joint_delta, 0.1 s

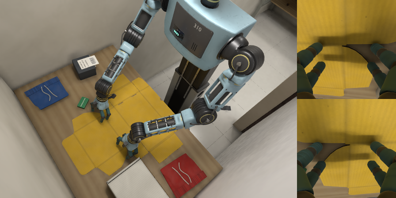R joints 16 10 -32 63 16 -57 -66, 481 -144 23, 24 9 -97, -3 100 8, 75, tips 18 -46 131, 19 46 131, -19 46 131, -19 -46 131. L joints 18 7 -36 60 14 -57 -62, 480 108 23, 24 -9 -97, 2 100 -9, 76, tips 18 46 131, 19 -46 131, -19 -46 131, -19 46 131. Torso joints 923. Base. Camera 693 360 1129, -39 -33 -86, -78 62 12

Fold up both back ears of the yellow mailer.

R471521505563509469506494t501504499i500495499m500495499r500505499 L471522503567504468508494t501496499i500505499m500505499r500495499 B500500500
